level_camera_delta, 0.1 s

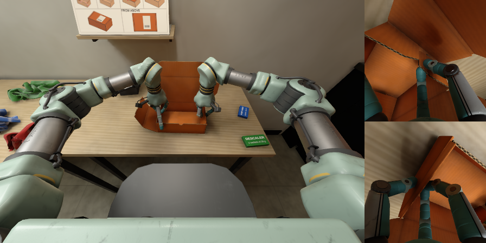R 100 464 431, -1 100 0, -100 -1 2, 6, tips 0 -23 144, 5 2 142, -4 1 142. L -118 465 452, 1 100 8, -94 -2 33, 67, tips 0 4 147, 95 -55 129, -2 -10 136. Base. Head 0 50. Camera 521, 0 77 64, 100 0 0

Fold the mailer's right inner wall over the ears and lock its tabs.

R501501501500500499518t500525486i469483471m529484473 L499504501503500500504t500482489i498502502m510515487
